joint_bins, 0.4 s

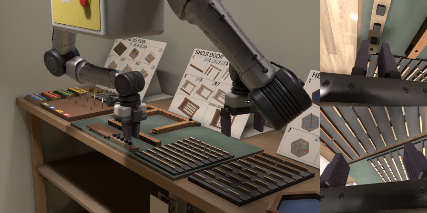R joints 14 47 -51 127 39 -95 -15, 304 -220 153, 0 0 -100, -96 26 0, 94. L joints 6 40 -74 126 16 -88 -13, 162 139 66, 0 0 -100, 100 -1 0, 19. Torso joints 625. Base. Camera -652 -1125 581, 57 78 -27, 80 -59 -1

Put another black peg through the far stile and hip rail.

128 128 128 128 128 128 128 255 127 126 127 117 126 137 126 52 128 128 128 128
